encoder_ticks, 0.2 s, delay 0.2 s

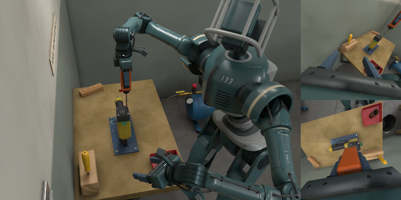R joints 115 57 -91 110 -70 104 -110, 396 -253 381, 0 -1 -100, 26 97 -1, 42. L joints 49 57 -35 102 107 -61 -37, 517 187 333, 35 -80 -49, -92 -40 1, 76. Torso joints 417. Base. Camera 808 826 1147, -35 -71 -61, -89 45 -1
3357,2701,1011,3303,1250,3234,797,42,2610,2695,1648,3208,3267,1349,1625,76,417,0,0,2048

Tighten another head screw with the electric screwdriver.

3345,2707,1004,3309,1240,3220,796,32,2613,2692,1646,3205,3265,1347,1627,76,416,0,0,2048
